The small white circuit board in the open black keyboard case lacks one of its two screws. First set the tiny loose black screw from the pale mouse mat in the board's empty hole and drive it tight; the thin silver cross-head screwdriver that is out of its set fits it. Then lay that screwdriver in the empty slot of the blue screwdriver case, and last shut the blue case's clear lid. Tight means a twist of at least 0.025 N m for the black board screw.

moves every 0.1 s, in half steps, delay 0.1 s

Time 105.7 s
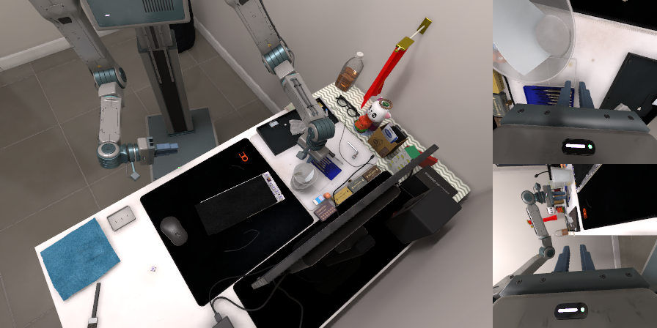C562 R448707373591528532473596494020e376695443 L572730378503600502433500574015e537677461

L497496500
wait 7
L499500502
L497504500
L496516502
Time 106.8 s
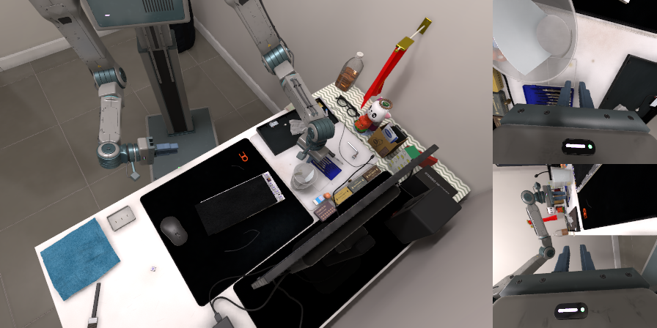C562 R448706373591528532473596494020e376695443 L571730378503600503433500574015e536677461

L494526501
L494532501
L496530499
L497524500
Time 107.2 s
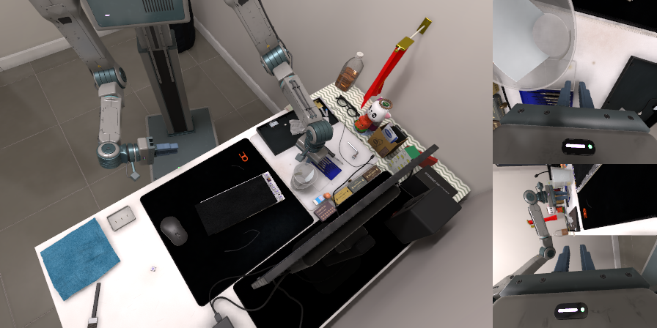C562 R448707373591528532473596494020e376695443 L571735378503600503433500574015e535678460

L497518500
L497512500
L497506500
hold
